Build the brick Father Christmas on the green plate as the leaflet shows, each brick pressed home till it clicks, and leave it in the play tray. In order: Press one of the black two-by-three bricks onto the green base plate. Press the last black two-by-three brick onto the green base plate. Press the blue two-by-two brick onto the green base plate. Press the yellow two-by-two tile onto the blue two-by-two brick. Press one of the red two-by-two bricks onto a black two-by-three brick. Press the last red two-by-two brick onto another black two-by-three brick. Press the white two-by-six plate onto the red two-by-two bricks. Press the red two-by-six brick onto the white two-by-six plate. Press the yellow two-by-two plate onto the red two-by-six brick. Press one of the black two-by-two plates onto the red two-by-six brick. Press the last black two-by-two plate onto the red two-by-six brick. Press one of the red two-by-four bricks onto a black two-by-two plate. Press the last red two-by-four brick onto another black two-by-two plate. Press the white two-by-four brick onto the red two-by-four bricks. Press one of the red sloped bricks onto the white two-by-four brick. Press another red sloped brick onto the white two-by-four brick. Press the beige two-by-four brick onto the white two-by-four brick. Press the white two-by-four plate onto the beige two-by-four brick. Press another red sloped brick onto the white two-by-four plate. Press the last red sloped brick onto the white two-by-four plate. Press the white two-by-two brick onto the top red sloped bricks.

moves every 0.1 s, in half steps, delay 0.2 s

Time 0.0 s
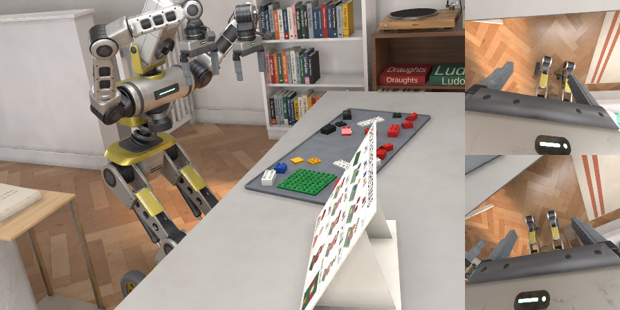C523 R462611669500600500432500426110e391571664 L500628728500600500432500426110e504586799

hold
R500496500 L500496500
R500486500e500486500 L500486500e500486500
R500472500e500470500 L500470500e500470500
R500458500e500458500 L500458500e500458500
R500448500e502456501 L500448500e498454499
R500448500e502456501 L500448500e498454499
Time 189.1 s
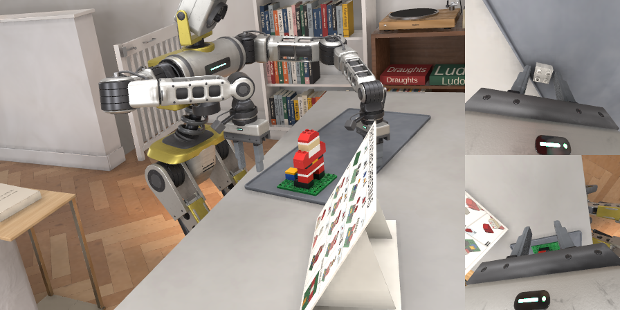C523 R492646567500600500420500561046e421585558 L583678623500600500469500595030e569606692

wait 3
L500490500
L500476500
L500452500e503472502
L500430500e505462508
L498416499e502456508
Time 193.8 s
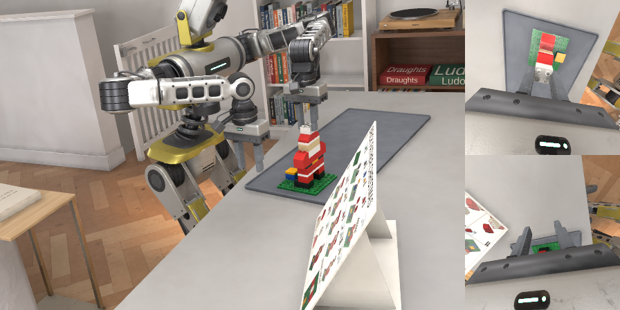C523 R492646567500600500420500561046e421585558 L534638604500600500420500561030e556582673

hold
L500498500
L500494500
L500482500
L499468502
L502464513e502478513
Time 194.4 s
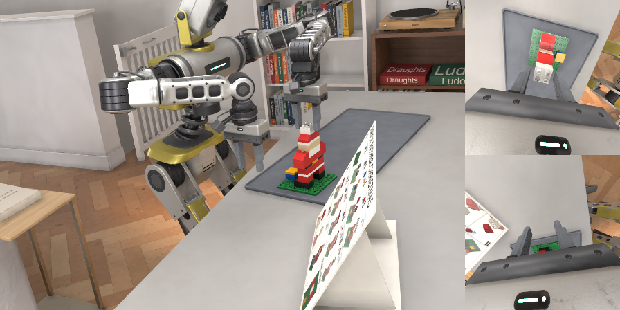C523 R492646567500600500420500561046e421585558 L534637604500600500420500560046e556582673

L508470533e514476532
L514482562500500500534e530482555
L521494592e545494584
L525504609e548500599
L524508611e541504602
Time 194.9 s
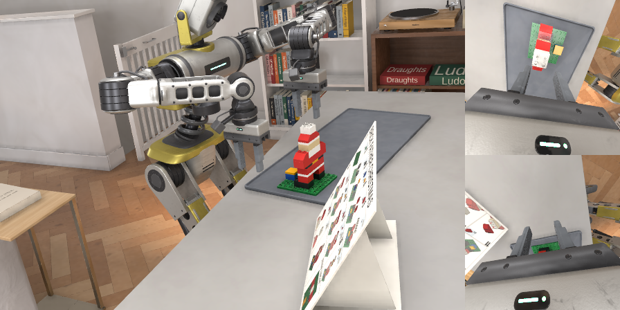C523 R492647567500600500420500561046e421585558 L537630616500600500420501561079e562577684

L519510589e527504582
L512506554
L506504525
L502502508
hold
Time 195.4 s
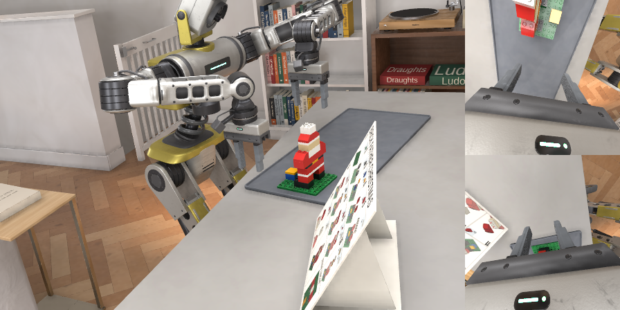C523 R492646567500600500420500561046e421585558 L541632635500600499420501561080e568578703

hold
hold
hold
hold
hold
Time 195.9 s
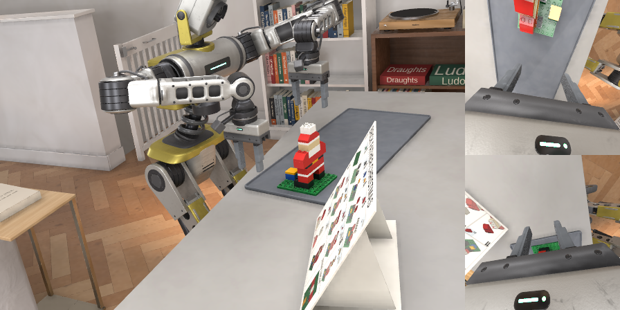C523 R492646567500600500420500561046e421585558 L541632636500600500420500561080e568578703

hold
hold
hold
hold
hold
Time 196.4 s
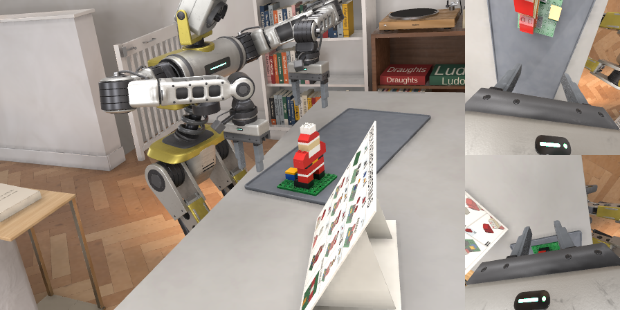C523 R492646567500600500420500561046e421585558 L541632636500600500420500561080e568578703

done
